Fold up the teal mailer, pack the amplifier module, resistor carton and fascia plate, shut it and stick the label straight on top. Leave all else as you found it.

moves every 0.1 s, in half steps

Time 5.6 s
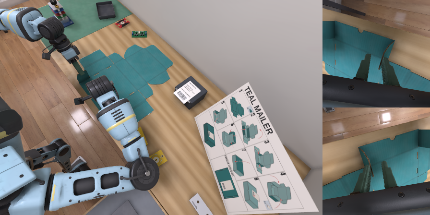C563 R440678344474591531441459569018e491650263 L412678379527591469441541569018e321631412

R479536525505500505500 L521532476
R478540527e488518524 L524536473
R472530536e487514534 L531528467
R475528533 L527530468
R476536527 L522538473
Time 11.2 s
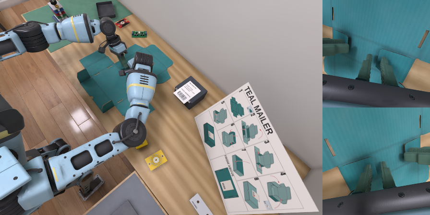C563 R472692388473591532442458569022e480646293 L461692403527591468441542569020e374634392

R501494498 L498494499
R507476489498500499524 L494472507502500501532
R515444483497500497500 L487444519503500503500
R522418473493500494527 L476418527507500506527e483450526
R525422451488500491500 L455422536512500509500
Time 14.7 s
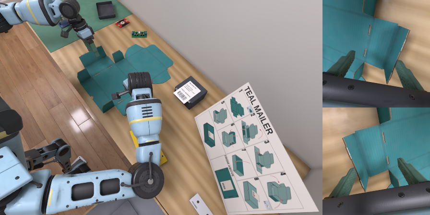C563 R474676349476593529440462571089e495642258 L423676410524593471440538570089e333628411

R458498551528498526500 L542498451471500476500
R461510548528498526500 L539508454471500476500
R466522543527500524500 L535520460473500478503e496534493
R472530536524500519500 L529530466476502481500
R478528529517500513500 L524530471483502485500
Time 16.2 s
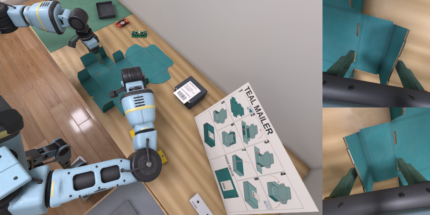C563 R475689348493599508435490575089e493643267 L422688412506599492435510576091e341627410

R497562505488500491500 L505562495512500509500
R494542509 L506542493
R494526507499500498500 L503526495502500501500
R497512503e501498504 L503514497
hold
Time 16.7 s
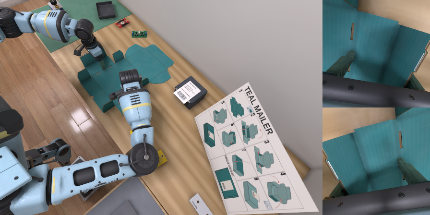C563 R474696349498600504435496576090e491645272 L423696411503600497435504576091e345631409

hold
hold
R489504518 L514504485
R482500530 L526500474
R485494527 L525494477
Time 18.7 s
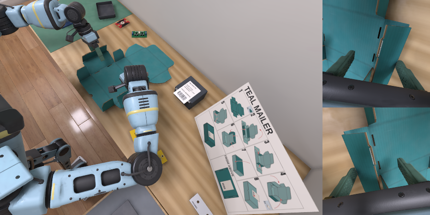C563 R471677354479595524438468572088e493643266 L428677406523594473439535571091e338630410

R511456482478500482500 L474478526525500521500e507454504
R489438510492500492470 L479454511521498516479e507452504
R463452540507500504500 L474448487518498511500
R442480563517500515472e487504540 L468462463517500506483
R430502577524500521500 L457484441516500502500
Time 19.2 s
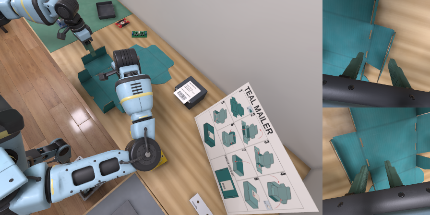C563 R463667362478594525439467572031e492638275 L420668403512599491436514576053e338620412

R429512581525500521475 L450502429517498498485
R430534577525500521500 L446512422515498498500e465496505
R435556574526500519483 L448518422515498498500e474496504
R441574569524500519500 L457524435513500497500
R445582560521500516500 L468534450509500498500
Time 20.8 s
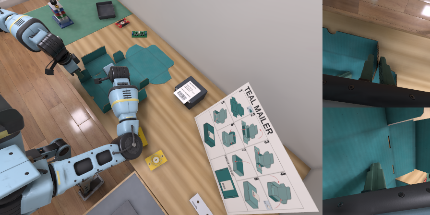C563 R439694389457575550451434557000e475662285 L408686381514599507435504576006e331628412

L500510500
R498518499
L501506502
L508498508499500504500
L516488517497500505500e516484500
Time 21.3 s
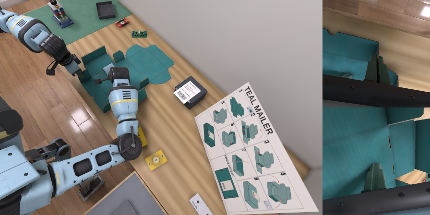C563 R439694389457575551451433556000e475662285 L408686381512599506436503576002e332628412

L532480529494500507500
L548476539494498507500
R495518497 L558484546492498506500
L563498552492496506500
L563516552494496509500
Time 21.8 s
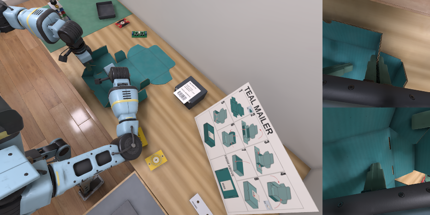C563 R439694389458575552451433556000e475662285 L419682390500600496436503577003e342625410

L558534548494498509500
L546546539494500507500
L532548527495500505500
L512528511
L493502496503502490500e477494510
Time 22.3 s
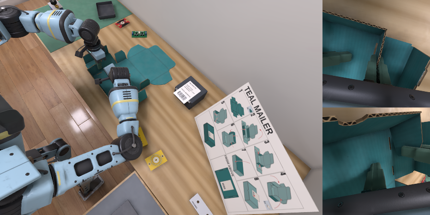C563 R439694389458574552451433556000e475662285 L427688397494599491435502576003e354628406

L476482481508500486500
L461472469507500487500
L454472461504500491500
L456480462504500493533
L470484473501500496500
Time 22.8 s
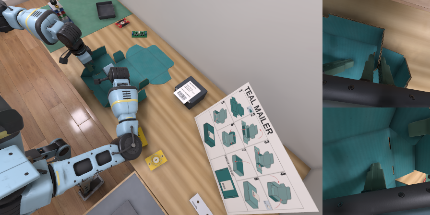C563 R438694389456575550451433556000e475662285 L418682389506600501435503576018e341625410

L489488493
L518496517
L546502537500502500500
L570506558e547498485
L587508572503500497500e561496479
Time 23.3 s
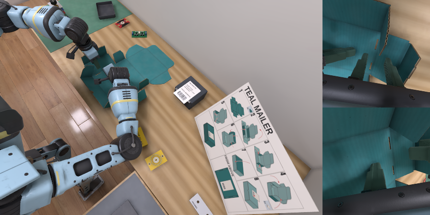C563 R438694389456574550451433556000e475662285 L428682398507600501435503576036e346624409

L593508578e576496470
L592508576503500497500e580500463
L582508567503500497500e577502458
L569508559503500497500e572502455
L559512551503500497484e568502452
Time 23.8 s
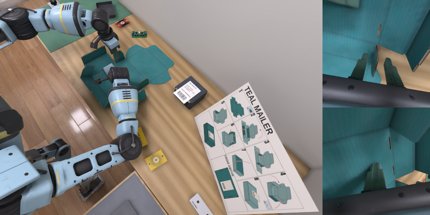C563 R438694389456575550451433557000e475662285 L449683416509600503435503576034e367624399

L543520534
L526522519502500499474
L512516511
hold
hold
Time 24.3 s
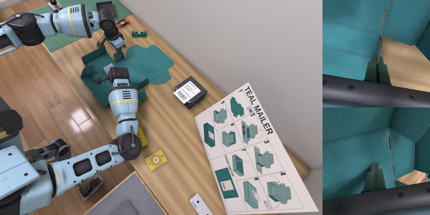C563 R438694389456574551451433556000e475662285 L454686419510599504436504577002e375625393

L499504504
L492496500503498497500
L482486491506498493500
L466478479508498494500
L456476464506500493500
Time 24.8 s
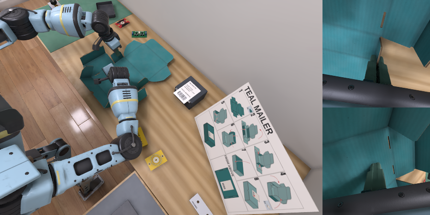C563 R437694389455574550451433556000e475662285 L449684417516598511434503576003e366625400

L448484453506500491500
L445500448506502491500e428498537
L444516446504502491500e434502530
L447532449504502493500
L453546457503502495500
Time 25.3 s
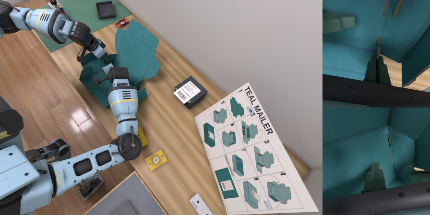C563 R437694388455574550451433556000e475662285 L437684406529593522435502576003e347625409

L467550467501502496500
L486530484493502502500
L504504499487500511500
L525484515484500514500
L540474527487500511500
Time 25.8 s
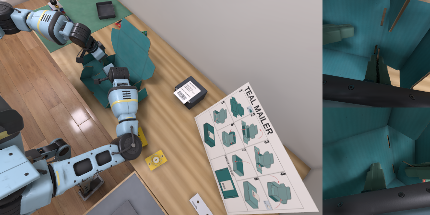C563 R438694389456574551452433556000e475662285 L437686405522596516435503576003e347626409

L548472537492500508500
L546478537493500504533
L532484527
L515484514501498496540
L503476505501500498532e499480502
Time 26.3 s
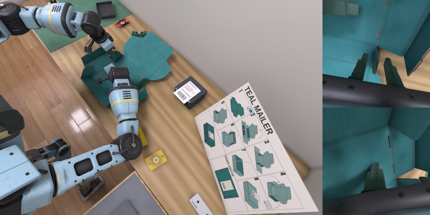C563 R439694389457574551451433556000e475662285 L444680412518598511435503576043e357624405

L499462502500508500530
L502456501499526502500
L501462498499544504513
L501476498498564508500
L500492500497578510512
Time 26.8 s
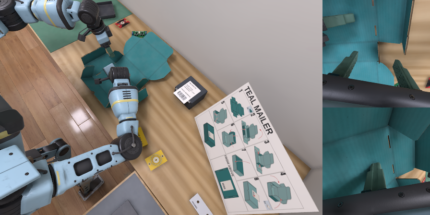C563 R439694389457574551451433556000e475662285 L444671411517598503469502595084e357619405

L501498498497584510500
L498500499497586510513e524496488
L498498499497586510500
L498498499497584510508
L498500499497582510500
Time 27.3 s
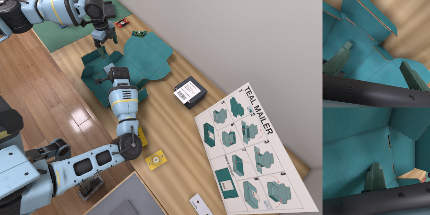C563 R439694389457574551451433556000e475662285 L444671411506599491545506589110e364618401

L498498501498576508500
L498498501498560506500
L499500502499540504500
L499500502499520502500
L499500502
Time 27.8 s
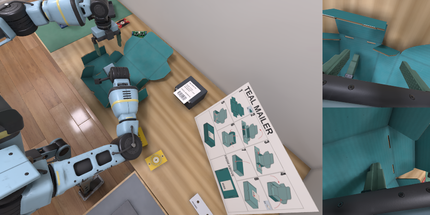C563 R439694389457574551451433556000e475662285 L443670411498599489576509564110e370618398

hold
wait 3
L501502502
hold
hold
L503508503
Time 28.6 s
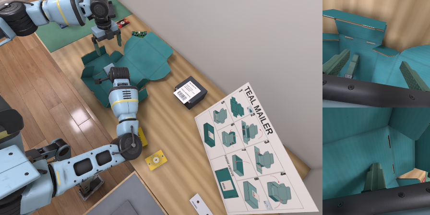C563 R439694389457574551451433556000e475662285 L443670411498599489576509565110e370618398

L510534509502498501500e509508490
L515560514502498499500
L512562511501498498500
L501550502
L485514488
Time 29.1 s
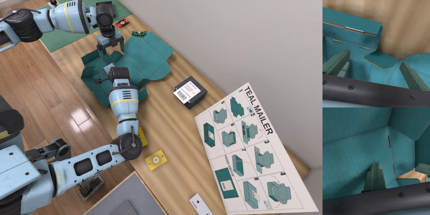C563 R439694389457574551451433556000e475662285 L445683413499599490575508566110e373623395

L469482475499500502500
L464468472497500505500
L466474471492500508500
L464480470491500510500e479488515
L462486470491500512500
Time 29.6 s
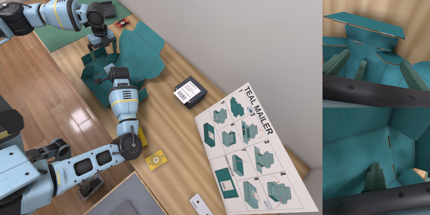C563 R439694389457574551451433556000e475662285 L436676405493599485574515565110e364621402

L464492470491500512500
L466498471491500510500
L468506473492500508500
L471510476492500508500
L475512479494500509500
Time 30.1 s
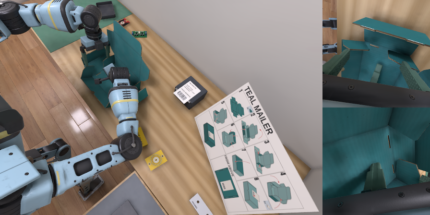C563 R439694389457574551451433556000e475662285 L428676397486597479573525564110e358622404

L478514482494500507500
L487510488
hold
hold
hold
L493508494499500502500
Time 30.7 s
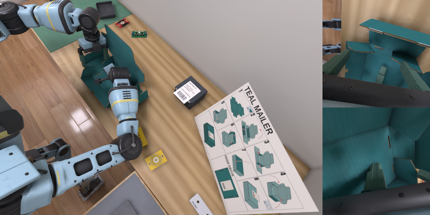C563 R439694389457574551451433556000e475662285 L426676395485596478572526564110e356623405

L490512491503500497500
L489522493512500487500e465500516
L493526496518500478500
L501518502509500490500
L512512511494500507481
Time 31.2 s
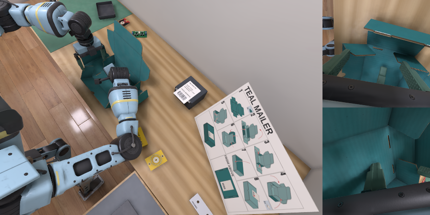C563 R439694389457574551451433556000e475662285 L424678394496599487575511566109e349623408

L522514518488500513500
L525518521491500512460
L525524521497500503474
L524526521506500493466
L522530520514500485500
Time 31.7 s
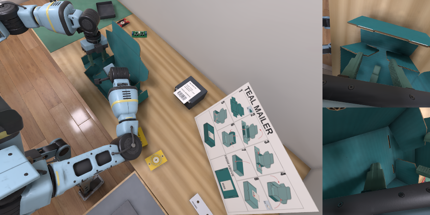C563 R439694389457574551451433556000e475662285 L429679398492598484574517565050e356623405

L518528517518500480479
L513526514514500485500
L506518508506500493500
hold
hold
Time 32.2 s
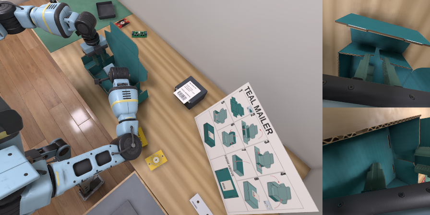C563 R439694389457574551451433556000e475662285 L431681400502600493575503566028e353624407

hold
R502494492
R510466486496498499514e520478495
R522432481497498497500e531462492
R531414475496498493535e535452493
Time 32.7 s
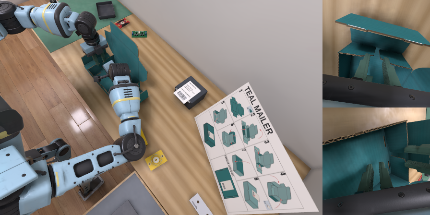C563 R441684386458576549449435557020e479658284 L431681400502600493575503566028e353624407

R540430465490502483500
R548454459484506473529 L503518505
R553470456484506467500
R553474456482508466530
R553476454482508466500
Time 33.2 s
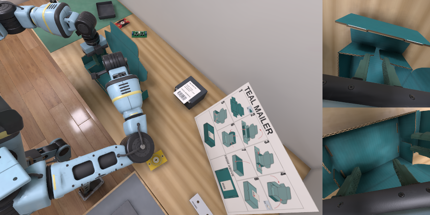C563 R455673374484590540438459567077e487645282 L431681400502600493575503566028e353624407

R556476453482508466500
R557478449483506471500
R558480443486504482493e524466465
R564490430493500504500e529484427
R564504420500494523492e527504397
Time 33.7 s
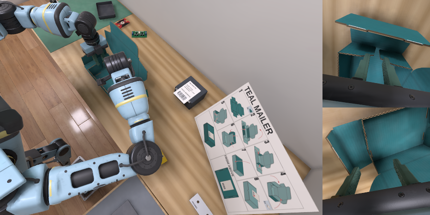C563 R471668358497595531436474572069e494637272 L431681400502600493575503566028e353624407

R554534429505494528500e515524394
R540560450508496525497e503532410
R521586476509498519500e494540436
R507594498512500511500
R496576509509500506500
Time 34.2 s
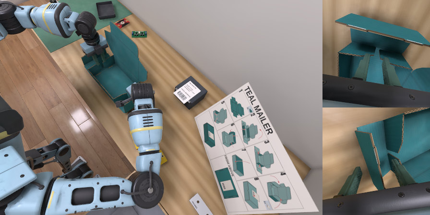C563 R478686349479590539440457567066e495646252 L431681400502600493575503566028e353624407

R492542514
R486504523506502502500
R479474532510502503509
R479458532511502507500
R480452530512500509510
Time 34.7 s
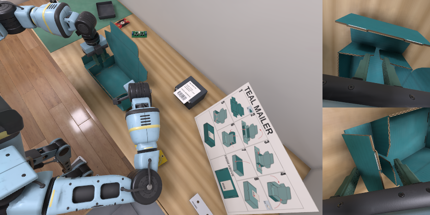C563 R473683355476586545443450565080e493648254 L431681400502600493575503566028e353624407

R478458529513500512500
R478464529515500512500
R480472530515500514500
R480478528515498512500
R480484528512500509500
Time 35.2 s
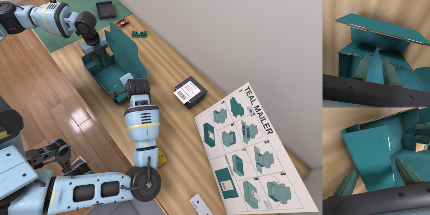C563 R467674362467576556449436557080e493649256 L431681400502600493575503566028e353624407

R481492526508500508500
R490500516507500506500
R498508506505500503490
R504512499499500502500
R507514498497500497477
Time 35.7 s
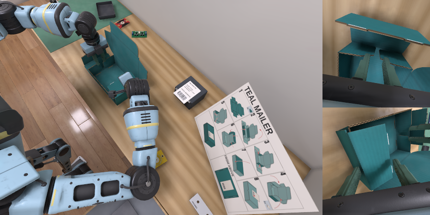C563 R466674364465573558451433555064e492651257 L431681400502600493575503566028e353624407

R513518505489504485500
R517522513482508473492e505478535
R511524515476510465500
R504526509475510460496
R500526506478508457500
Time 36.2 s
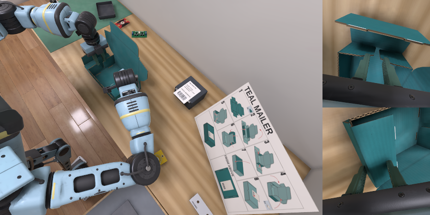C563 R467680365492589546439460568045e492647266 L431681400502600493575503566028e353624407

R501526504481508456494
R504524501483508454500
R502526499485506453490
R505528495491504456491
R505530495496502462490
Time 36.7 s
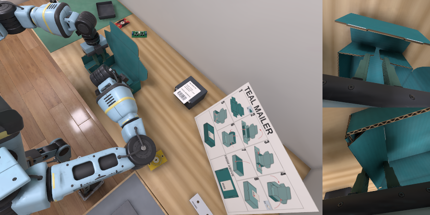C563 R468686365533588535433495574030e489645278 L431681400502600493575503566028e353624407

R512530493504502470500e498506499
R516528494512500476482
R518526494513500481500
R518528496510502484491
R517534498503502488492
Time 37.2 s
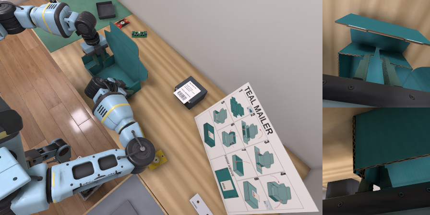C563 R470689363548575545433499574011e489647276 L431681400502600493575503566028e353624407

R517540498496502491500
R516542496488504489500
R514536493483504487500
R514536493477504484500
R517536492476506481510
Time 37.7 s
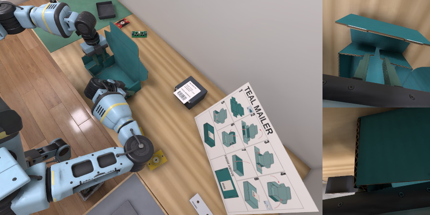C563 R471690363555573541432510573013e488648278 L431681400503600493575503566029e353624407

R515534491474506481503
R514530495474506481508e484498539
R513526497484504483500
hold
hold
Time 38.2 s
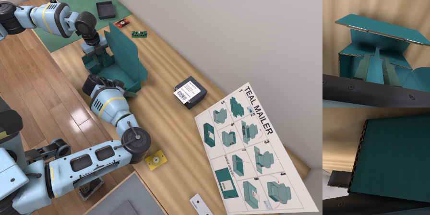C563 R472692362561573530434526571027e485646284 L431681400502600493575503566028e353624407

hold
hold
L499496502501496498505
L494476500501488498513e483482508
L487462501495466497500e474478512
L482454506488444497508e467482514
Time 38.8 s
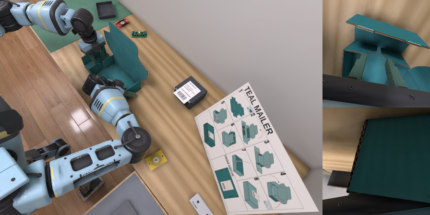C563 R472692362561573530434526571027e485646284 L429676400505600492566503575041e349622408

L477460508484432498500e457490516
L477468510482426499508e459494514
L482476514481424501500e462498511
L489486520479424501508e464502509
L495496526479424501500e467504508
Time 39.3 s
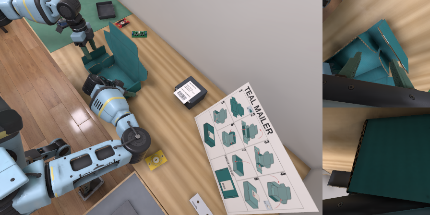C563 R472692362561573530434526571027e485646284 L423668402514597483505517598065e339620411

L500502531479424501507
L504504534482424499500
L504510534482426499497
L503532530482440497500
L502560523483458494496
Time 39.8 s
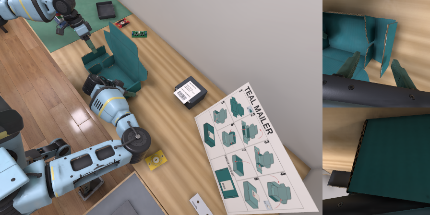C563 R472692362561573530434526571027e485646284 L423670410528594479444533576069e331624412

L503586511486478492500e474540497
L505596503488492491500
L509578496494498492500
L513544491497500495500
L521502483497500495500
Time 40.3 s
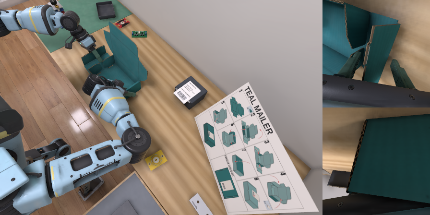C563 R472692362561573530434526571027e485646284 L424689410537589474440544566066e328634411

L529472477496498493509
L529456475492498490500
L527454474488500489511
L525460477487500488500
L525466477485500488500
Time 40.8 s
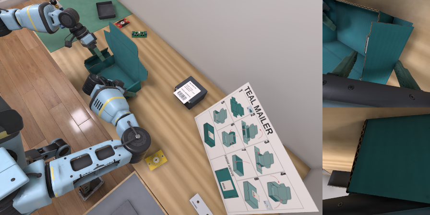C563 R472692362562573530434526571027e485646284 L431679404545583468443554562080e329633411

L525472476485500488500
L525478476487502488500
L525484476488502489500
L522492479490500491500e505504497
L514500487493500494500
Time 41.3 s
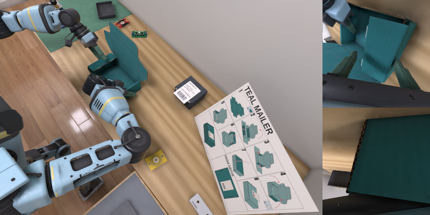C563 R472692362562573530434526571027e485646284 L436673398553574459450566556080e331635411

L505506497497500497490
L498512506
L500516506503500503480
L510520511516496508500
L520522509528492513491
